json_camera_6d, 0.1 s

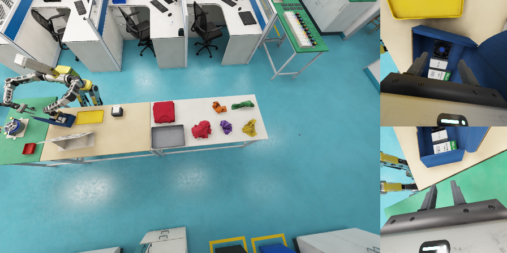R -1908 -177 1612, 56 37 74, -14 92 -36, 32. L -1580 -104 1636, -9 35 93, -15 92 -36, 70. Base. Camera 1682, 4 -34 -94
{"right": {"position": [-1.908, -0.177, 1.612], "rotation": [0.815, -0.105, -0.570, -0.136, 0.921, -0.364], "gripper": 0.032}, "left": {"position": [-1.580, -0.104, 1.636], "rotation": [0.985, 0.173, 0.028, -0.152, 0.922, -0.356], "gripper": 0.070}, "base": [0.000, 0.000, 0.000]}

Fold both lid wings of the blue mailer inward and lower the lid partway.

{"right": {"position": [-1.897, -0.171, 1.604], "rotation": [0.889, -0.051, -0.456, -0.147, 0.910, -0.389], "gripper": 0.032}, "left": {"position": [-1.540, -0.099, 1.619], "rotation": [0.969, 0.216, 0.119, -0.156, 0.912, -0.380], "gripper": 0.032}, "base": [0.000, 0.000, 0.000]}
